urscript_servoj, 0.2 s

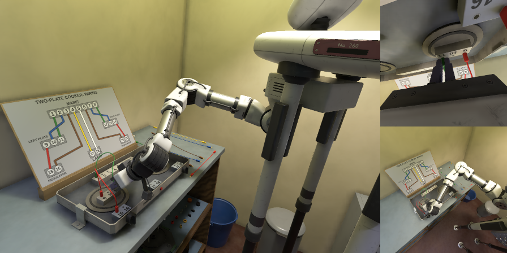R joints -36 101 -110 107 53 -87 121, 415 555 68, 62 36 -70, -49 87 1, 7. Torso joints 673. Base. Camera -231 710 539, 77 -53 -35, -53 -84 9
servoj([-0.6202, 1.7617, -1.9267, 1.8753, 0.9193, -1.5263, 2.1040])
rq_move(238)
set_torso([0.673])
set_base([0.000, 0.000, 0.0000])

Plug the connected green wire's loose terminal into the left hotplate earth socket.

servoj([-0.6145, 1.7626, -1.9207, 1.8756, 0.9268, -1.5235, 2.0977])
rq_move(255)
